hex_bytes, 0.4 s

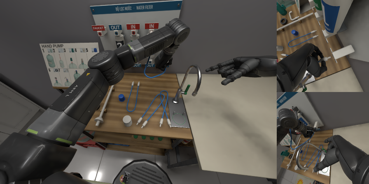R 280 237 277, -86 52 -3, 14 28 95, 72, tips 15 -12 123, 15 106 124, 6 44 74, -10 40 66, -21 39 60. L 147 335 488, 49 83 27, 87 -49 -6, 3, tips 17 -34 107, 18 -57 109, 7 -46 61, -10 -43 55, -22 -42 50. Base. Head 18 39. Camera 482, -4 75 66, 100 6 0

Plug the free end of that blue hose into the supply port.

80080080080080080041180080080080080080080080080080080080080080080086881A8207F584F7E8FFF800800800800800800800800800800800800800800800800800800800800
